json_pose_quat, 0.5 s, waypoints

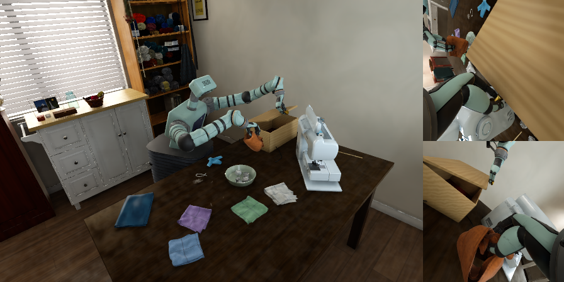R 600 -132 216, 15 15 -98, 69 69 21, 6, tips 10 31 103, 17 49 104, 4 51 105. L 728 203 245, 58 18 -79, 27 88 39, 1, tips 13 -30 105, 13 -51 106, 5 -37 55. Base. Camera 891 -1321 845, -38 80 -47, 92 39 -8
{"right": {"position": [0.600, -0.132, 0.216], "rotation": [0.042, 0.378, 0.920, 0.099], "gripper": 0.006, "thumb": [0.010, 0.031, 0.103], "index": [0.017, 0.049, 0.104], "middle": [0.004, 0.051, 0.105]}, "left": {"position": [0.728, 0.203, 0.245], "rotation": [0.281, 0.192, 0.928, 0.154], "gripper": 0.001, "thumb": [0.013, -0.030, 0.105], "index": [0.013, -0.051, 0.106], "middle": [0.005, -0.037, 0.055]}, "base": [0.000, 0.000, 0.000]}

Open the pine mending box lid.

{"right": {"position": [0.600, -0.131, 0.216], "rotation": [0.043, 0.378, 0.919, 0.098], "gripper": 0.000, "thumb": [0.014, 0.044, 0.098], "index": [0.017, 0.042, 0.102], "middle": [0.004, 0.045, 0.103]}, "left": {"position": [0.712, 0.211, 0.279], "rotation": [0.315, 0.168, 0.923, 0.144], "gripper": 0.000, "thumb": [0.014, -0.036, 0.103], "index": [0.013, -0.045, 0.104], "middle": [0.005, -0.037, 0.056]}}
